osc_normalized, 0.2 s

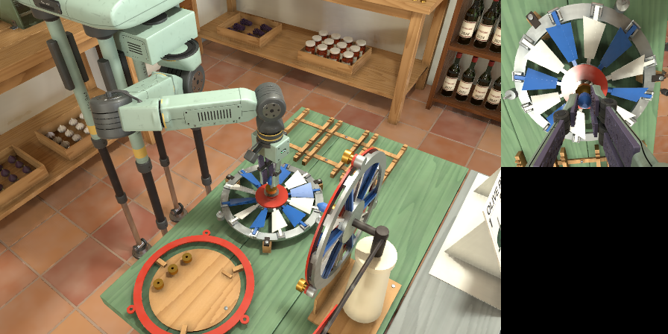R 623 -118 115, 0 0 -100, -99 16 0, 17. Base. Camera 1052 -776 907, -44 58 -69, 82 56 -5

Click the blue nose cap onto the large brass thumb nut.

[-0.001, -0.002, -0.020, 0.000, 0.000, 0.000, 0.85, 0.000, 0.000, 0.000]
